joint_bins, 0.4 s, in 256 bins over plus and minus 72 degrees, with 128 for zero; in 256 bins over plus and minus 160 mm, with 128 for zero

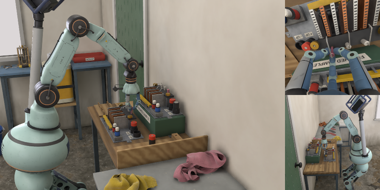R joints -2 13 112 0 45 -45, 413 14 108, -1 1 -100, 69 72 0, 8, tips 0 -13 146, 10 5 147, -11 6 147. Torso joints 214. Base. Camera -87 -1645 782, 31 89 -33, 94 -33 -1

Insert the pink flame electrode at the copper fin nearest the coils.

128 130 129 128 125 128 0 128 128 128 128 128 128 128 128 128 128 128 128 128
